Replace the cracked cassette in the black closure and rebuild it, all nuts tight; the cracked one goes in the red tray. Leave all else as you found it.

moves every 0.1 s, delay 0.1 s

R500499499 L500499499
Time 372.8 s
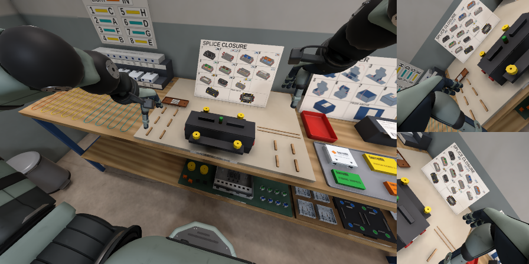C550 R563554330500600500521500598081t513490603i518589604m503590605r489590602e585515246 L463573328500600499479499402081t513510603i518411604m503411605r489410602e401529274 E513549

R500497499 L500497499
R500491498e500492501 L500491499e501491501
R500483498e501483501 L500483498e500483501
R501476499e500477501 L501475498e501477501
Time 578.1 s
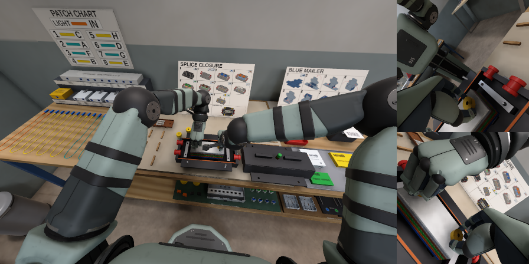C550 R523623333500600500500500600011t513523605i513556606m505537562r492534555e569532284 L495623336499600500514501599011t512478604i512444605m506464562r492466555e467547303 E506549

R500500499500481501500t501510497i502485496m500500497r500500497 L499499499501480499500t501491498i501508498m500500498r500500498
R500500499499467500500t501512496i502484495 L499499499501465500500t502487497i502511497m500500497
R500500498500457500500m500500497e548520492 L500499499500455500500r500500497
R500500498500452500500t500511497m500500497r500500498 L499499500500450500500t502487497i501511497m500500497
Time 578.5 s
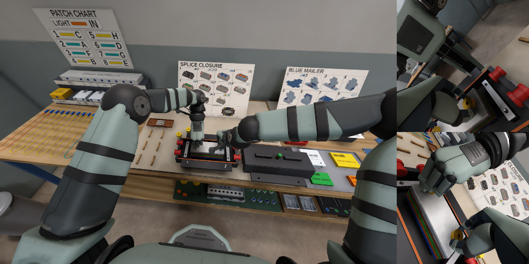C550 R523623333500600500475500597010t513524604i512555606m505537560r492534553e578534283 L495623336500600500486500599010t512477604i513445605m506464561r492466554e460546304 E506549

R500500498500451501500r500500498 L499498500500449500500i501511497r500500498
R500499498500451500500m500500497r500500498 L498498499500449499500m500500497r500500498e448495495
R500500499500450500500 L498498499500449499500t502488497r500500498
R500500499500450500500m500500498r500500498 L498498499500449499500
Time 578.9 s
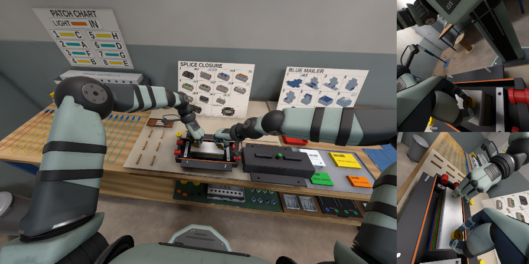C550 R523623333500600500414500551010t513524604i513555605m505537556r492534550e591542281 L495623336500600500418500558009t512476604i513445605m506464557r492466551e434541301 E506549

R500499499500451500500i502486496m500500498 L499498500500449500500t503489497m500500497r500500498
R500499499500451500500 L499498500500449500500
R500499499499451500500m500501498r500501498 L500498499501449500500e480495489
R500499499499451500500 L500498499501449499500i502513496m500499499r500499498
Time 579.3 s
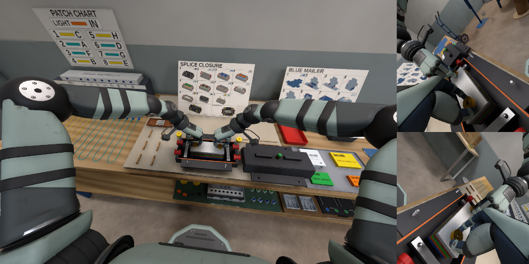C550 R523623333500600500402500482010t513523604i513554605m505537554r492534549e580543288 L495623336499600499401499487009t513476604i513445605m506464554r492466549e422539296 E506549

R500499499500451500500 L500498499501449499500
R500499499500451500500 L500498499500449500500
R500499499500451500500r499501500 L501498498500450500500
R500499499500452500500 L501499498500451500500t501489497m500499499r499499500
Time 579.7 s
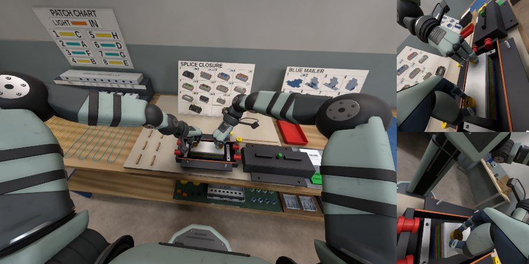C550 R523623333500600500430500428010t514523604i513554606m505538553r492535547e566544293 L495623336500600499428499430009t513476604i513445605m506463553r492465547e425535294 E506549

R500499499501458500500 L502498498501456500500
R500499499501466500500 L502498499501465500500
R500498499500480499500 L502498499501479500500
R499499499500493499500
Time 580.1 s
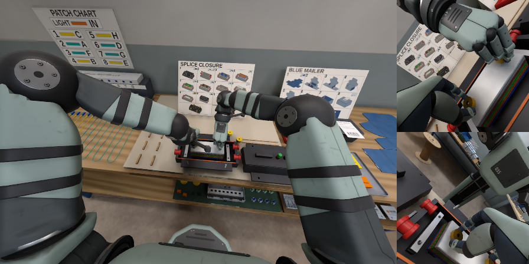C550 R523623333499600500484500401010t514524604i512555606m505538553r491536547e549547295 L495623336500600500483500402010t512476604i513445605m506462552r491464547e444528293 E506549

R499499499
hold
L500499499
hold
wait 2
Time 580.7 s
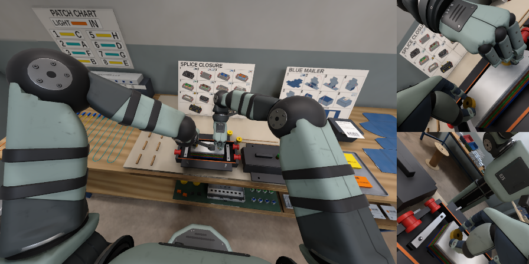C550 R523623333500600500490500400010t514524604i512555606m505538553r491536547e546547295 L495623336500600500489500401010t512476604i513445605m506462552r491464547e447528293 E506549

L500499499t503488496i501512496
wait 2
Rt498511497
Ri502487496 Lt503488497i502510497
Rt499505499i501493499 Lt502494499i501505499
